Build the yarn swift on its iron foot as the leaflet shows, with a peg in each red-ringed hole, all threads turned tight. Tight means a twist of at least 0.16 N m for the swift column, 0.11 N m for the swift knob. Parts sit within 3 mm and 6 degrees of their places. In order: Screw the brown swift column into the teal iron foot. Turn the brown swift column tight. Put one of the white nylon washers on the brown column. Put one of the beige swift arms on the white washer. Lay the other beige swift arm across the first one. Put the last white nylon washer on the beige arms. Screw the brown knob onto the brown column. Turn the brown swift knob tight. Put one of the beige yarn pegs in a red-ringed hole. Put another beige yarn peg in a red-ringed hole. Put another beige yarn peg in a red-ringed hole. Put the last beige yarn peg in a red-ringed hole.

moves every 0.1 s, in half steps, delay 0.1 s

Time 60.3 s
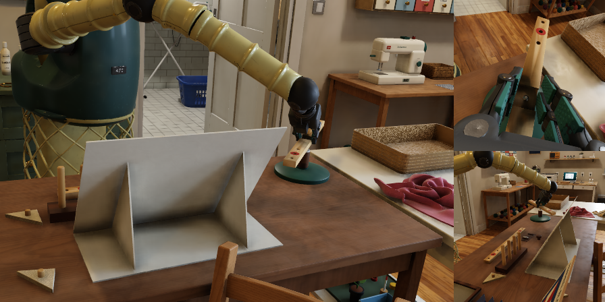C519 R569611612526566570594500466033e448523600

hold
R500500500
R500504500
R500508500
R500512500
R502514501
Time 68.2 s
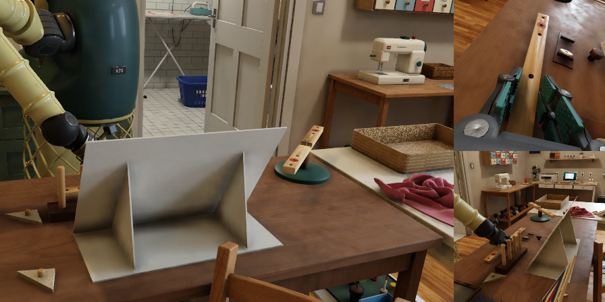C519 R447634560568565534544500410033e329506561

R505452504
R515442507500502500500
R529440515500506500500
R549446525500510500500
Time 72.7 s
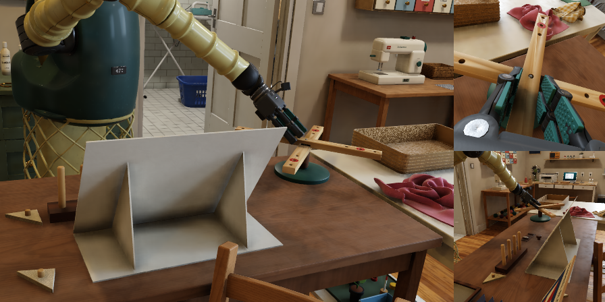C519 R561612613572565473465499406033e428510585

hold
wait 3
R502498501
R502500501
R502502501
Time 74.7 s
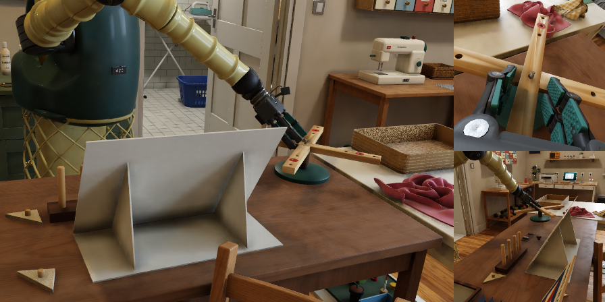C519 R561615614571565473465499406053e429512585

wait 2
R497492500
R493484502
R486472502
R479464501499498502493
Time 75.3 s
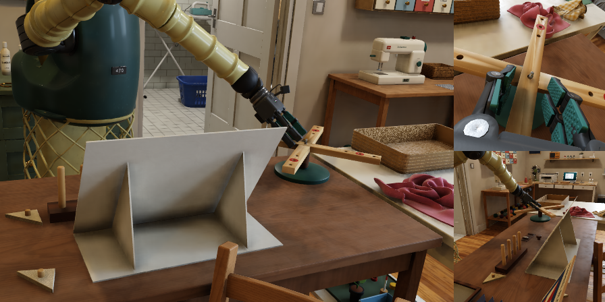C519 R560613614572565473465500406053e427510585

R466466489498496503500
R451476475499494504500
R438492460500492507500
R429504448495490509500
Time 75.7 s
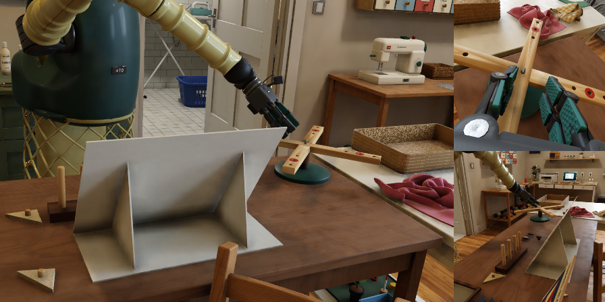C519 R551607610571566475469498405046e416503581

R424512444495488509500e436474476
R423516443497488510500
R423518443497488510500
R423520443494488511500
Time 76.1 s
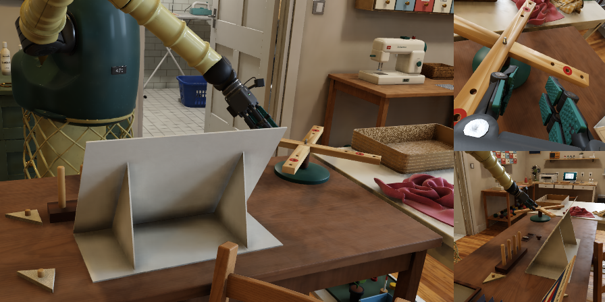C519 R534609598568570479478493403046e401498575

R424522441494490511500
R426520443495490509500
R424522444495490509500
R423522443494492508500
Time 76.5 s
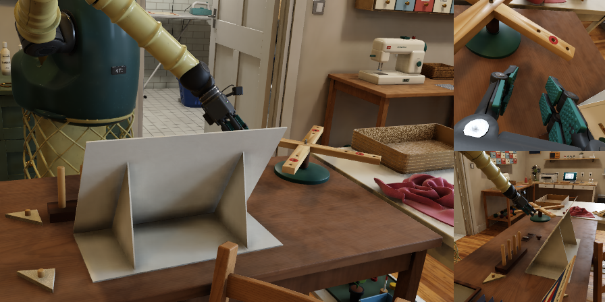C519 R517614585565574482487488402046e387495571

R424522444495492506500
R424520444498494506500
R426520443498496506500
R426520445496496505500
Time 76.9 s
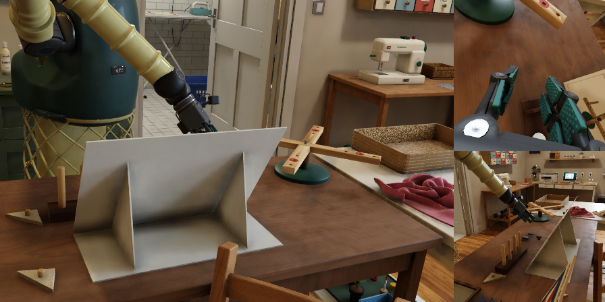C519 R500619572563576484493485401046e373494567

R432518450
R443514456499498502500
R460510469
R477506484
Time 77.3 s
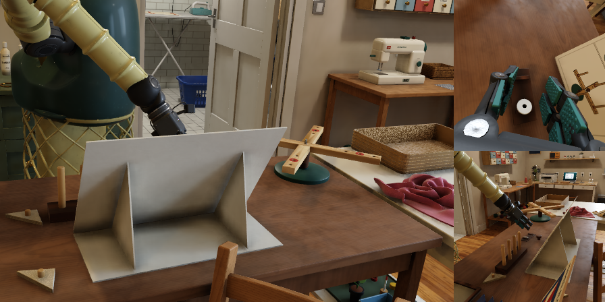C519 R487622562562577484495483402046e364495565

R490502493
hold
hold
hold
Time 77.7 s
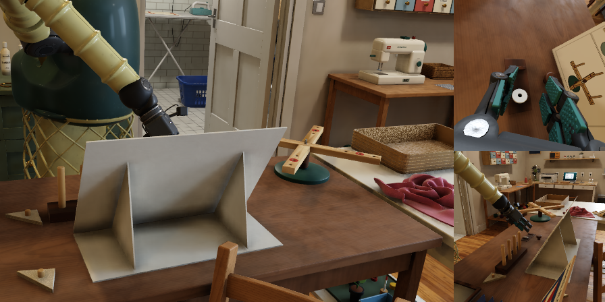C519 R484623560562577484495483402046e361495565

hold
hold
hold
R502500501
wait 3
R502506501
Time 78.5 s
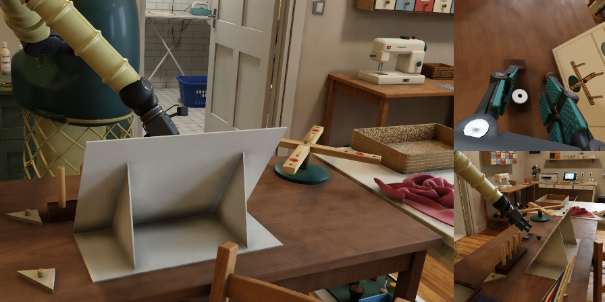C519 R484623560562577484495483402046e361495565

R503514502
R504526501
R506532499502500501500
R507532500e516524489
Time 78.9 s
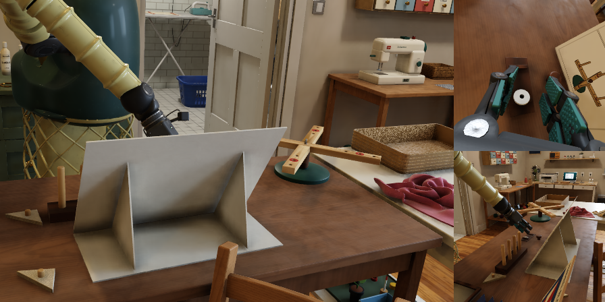C519 R485629560561577484495484401046e363500562

R506528502e510526487
R503520502
R503510500
hold
